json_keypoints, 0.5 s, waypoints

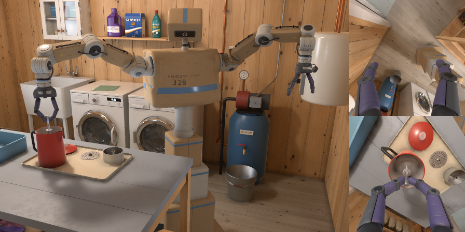R 236 -740 218, 0 -1 -100, 0 100 -1, 4, tips 0 -11 146, 0 9 146. L 448 450 296, 0 0 -100, 0 -100 0, 126, tips 0 75 146, 0 -74 147. Camera 1674 -679 649, -89 33 -30, 35 94 1
{"right": {"points": [236.1, -739.7, 337.9, 235.8, -752.2, 217.9, 235.7, -728.5, 217.8], "thumb": [0.0, -11.0, 145.5], "index": [0.0, 9.3, 145.7]}, "left": {"points": [447.9, 450.1, 416.0, 448.0, 377.3, 295.8, 447.9, 523.4, 296.1], "thumb": [0.0, 74.5, 146.0], "index": [0.0, -74.1, 146.5]}}

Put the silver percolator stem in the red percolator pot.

{"right": {"points": [234.8, -739.5, 265.3, 234.9, -750.4, 145.4, 234.9, -730.4, 145.2], "thumb": [0.0, -0.9, 141.6], "index": [0.0, -4.8, 139.4]}, "left": {"points": [447.8, 451.0, 415.5, 447.9, 377.9, 295.5, 447.7, 524.0, 295.5]}}
